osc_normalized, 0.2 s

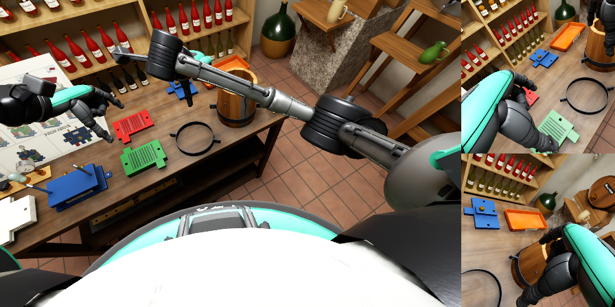R 495 35 1080, 13 -5 -99, 94 -30 14, 66, tips 15 -10 123, 15 98 125, 6 43 75, -10 40 66, -21 39 59. L 394 241 1086, -3 -34 -94, -99 11 -1, 62, tips 15 6 124, 15 -98 125, 6 -44 74, -10 -40 67, -21 -39 60. Base. Head -8 62. Camera 66 -8 1458, 46 -7 -89, -14 -99 0

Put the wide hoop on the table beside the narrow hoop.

[0.018, -0.162, -0.004, 0.042, 0.007, 0.028, 0.00, 0.000, 0.054, 0.003, 0.000, -0.039, -0.002, 0.000, 0.000, 0.000, 0.000, 0.000, 0.000, 0.000, 0.000, 0.000, 0.080, -0.077, -0.048, 0.000, 0.000, 0.000, 0.07, 0.000, -0.032, -0.004, 0.000, 0.039, -0.001, 0.000, 0.000, 0.000, 0.000, 0.000, 0.000, 0.000, 0.000, 0.000, 0.000, 0.000, 0.000, 0.000, 0.000]
